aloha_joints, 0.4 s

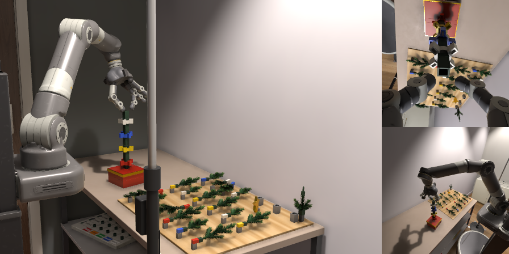R joints -48 33 6 70 -55 105 7, 495 415 1116, 15 -31 -94, 96 28 6, 30, tips 0 -27 176, 30 124 157, 0 25 178, -30 123 159. Torso joints 738. Base. Camera -204 -1408 1436, 48 85 -21, 87 -49 1
[-0.836, 0.581, 0.111, 1.221, -0.951, 1.837, 0.131, 0.19, 0.000, -0.027, 0.176, 0.030, 0.124, 0.157, 0.000, 0.025, 0.178, -0.030, 0.123, 0.159, 0.738, 0.000, 0.000, 0.000]

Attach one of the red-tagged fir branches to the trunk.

[-0.768, 0.501, 0.115, 1.443, -0.976, 1.603, 0.053, 0.19, 0.000, -0.027, 0.176, 0.030, 0.124, 0.157, 0.000, 0.026, 0.178, -0.030, 0.125, 0.157, 0.738, 0.000, 0.000, 0.000]
